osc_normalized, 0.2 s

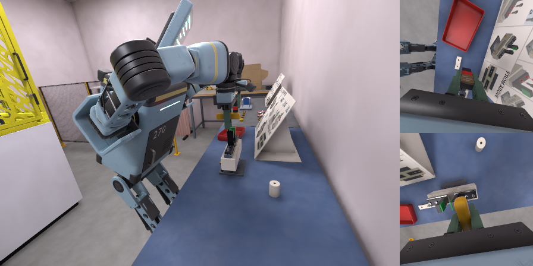R 434 -70 217, 0 0 -100, 9 -100 0, 17. L 400 220 220, 0 0 -100, 100 6 0, 24. Base. Camera 595 -678 430, -39 85 -35, 92 38 -10

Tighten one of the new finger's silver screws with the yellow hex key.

[0.000, 0.000, 0.000, 0.001, -0.002, 0.695, 1.00, 0.000, 0.000, 0.000, 0.000, 0.000, 0.000, 1.00, 0.000, 0.000, 0.000]
